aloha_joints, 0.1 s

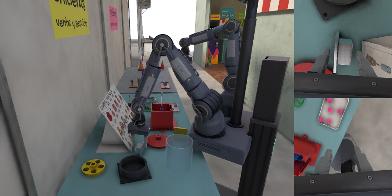R joints -20 11 -18 97 -17 73 32, 420 -260 299, 0 0 -100, -43 -90 0, 45. L joints -8 38 -45 119 20 24 65, 353 355 44, 0 0 -100, 93 36 0, 53. Torso joints 500. Base. Camera -238 1058 641, 57 -75 -34, -80 -60 -2
[-0.140, 0.664, -0.780, 2.073, 0.355, 0.412, 1.139, 0.48, -0.341, 0.195, -0.321, 1.699, -0.305, 1.276, 0.559, 0.41, 0.500, 0.000, 0.000, 0.000]

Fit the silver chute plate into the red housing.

[-0.125, 0.675, -0.765, 2.072, 0.365, 0.398, 1.134, 0.48, -0.341, 0.195, -0.321, 1.699, -0.305, 1.276, 0.559, 0.41, 0.500, 0.000, 0.000, 0.000]
